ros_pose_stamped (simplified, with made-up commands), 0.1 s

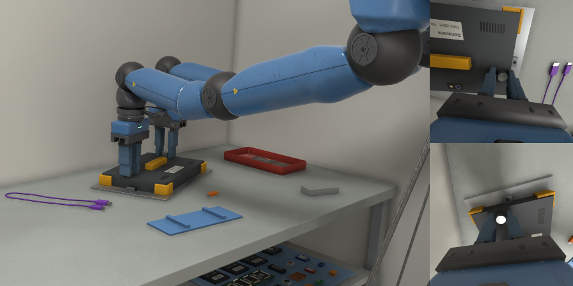R 738 -205 909, 0 0 -100, -100 -8 0, 27. L 707 4 909, 0 0 -100, -5 100 0, 26. Base. Camera -156 1208 1317, 45 -86 -22, -88 -48 6
right_pose: {position: {x: 0.7377, y: -0.2051, z: 0.9091}, orientation: {x: 0.735, y: -0.678, z: -0.001, w: 0.000}}
right_gripper: {position: 0.0272}
left_pose: {position: {x: 0.7067, y: 0.0038, z: 0.9088}, orientation: {x: 0.027, y: -1.000, z: -0.002, w: 0.002}}
left_gripper: {position: 0.0260}
base: {forward: 0.0000, left: 0.0000, turn_left: 0.000}

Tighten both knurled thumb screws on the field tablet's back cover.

right_pose: {position: {x: 0.7378, y: -0.2051, z: 0.9093}, orientation: {x: 0.735, y: -0.678, z: -0.001, w: 0.000}}
right_gripper: {position: 0.0132}
left_pose: {position: {x: 0.7066, y: 0.0039, z: 0.9088}, orientation: {x: 0.028, y: -1.000, z: -0.002, w: 0.002}}
left_gripper: {position: 0.0136}
